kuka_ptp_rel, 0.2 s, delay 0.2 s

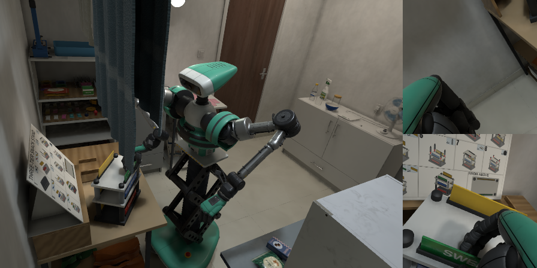R joints 115 7 -109 106 71 -95 151, 451 41 255, 27 14 -95, 65 -75 7, 15, tips 14 32 124, 24 62 125, 6 62 125, -10 41 61, -22 40 56. L joints 38 131 -70 136 100 -11 -4, 292 421 175, 1 1 -100, -99 17 -1, 0, tips 21 -44 80, 18 -47 124, 6 -44 74, -10 -40 66, -22 -38 60. Torso joints 315. Base. Camera 891 955 1014, -60 -64 -47, -77 63 13

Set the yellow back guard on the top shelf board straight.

R: PTP_REL {A1 0.84, A2 0.65, A3 1.16, A4 -0.12, A5 0.81, A6 -0.70, A7 -1.28}
R: GRIP(15.0)
R: SET_ring({ring_x 0.0, ring_y -0.1, ring_z 1.8})
L: PTP_REL {A1 -0.06, A2 -0.05, A3 0.07, A4 -0.04, A5 -0.05, A6 -0.01, A7 0.08}
